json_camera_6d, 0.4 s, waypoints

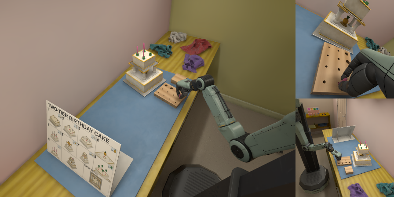R 222 -20 973, -1 63 78, -43 -71 56, 0, tips 19 45 148, 22 68 150, 8 52 85, -13 49 75. Base. Camera 790, -1 -66 -75
{"arm": {"position": [0.222, -0.020, 0.973], "rotation": [-0.904, 0.325, -0.277, -0.427, -0.707, 0.565], "gripper": 0.000, "thumb": [0.019, 0.045, 0.148], "index": [0.022, 0.068, 0.150], "middle": [0.008, 0.052, 0.085], "ring": [-0.013, 0.049, 0.075]}, "base": [0.000, 0.000, 0.000]}

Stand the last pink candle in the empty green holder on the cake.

{"arm": {"position": [0.222, -0.023, 0.969], "rotation": [-0.904, 0.325, -0.277, -0.427, -0.707, 0.565], "gripper": 0.000, "thumb": [0.021, 0.054, 0.146], "index": [0.023, 0.059, 0.147], "middle": [0.008, 0.052, 0.079], "ring": [-0.013, 0.050, 0.071]}, "base": [0.000, 0.000, 0.000]}
